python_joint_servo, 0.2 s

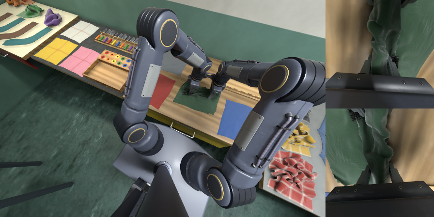R joints -31 52 -18 87 -7 49 -80, 508 -50 836, 0 0 -100, 97 24 0, 45. L joints -21 47 -4 94 -22 48 -42, 481 71 835, -1 1 -100, -97 -23 0, 35. Torso joints 473. Base. Head 30 66. Camera 25 30 1463, 35 20 -92, 50 -87 0
right.servo_j([-0.536, 0.914, -0.308, 1.513, -0.121, 0.859, -1.399])
right.gripper.move(0.045)
left.servo_j([-0.362, 0.819, -0.068, 1.646, -0.393, 0.834, -0.736])
left.gripper.move(0.035)
torso.move(0.473)
base.move(0.000, 0.000, 0.000)
head.move(0.519, 1.154)

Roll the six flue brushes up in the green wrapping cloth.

right.servo_j([-0.537, 0.916, -0.310, 1.512, -0.119, 0.856, -1.392])
right.gripper.move(0.043)
left.servo_j([-0.365, 0.815, -0.068, 1.654, -0.393, 0.832, -0.733])
left.gripper.move(0.032)
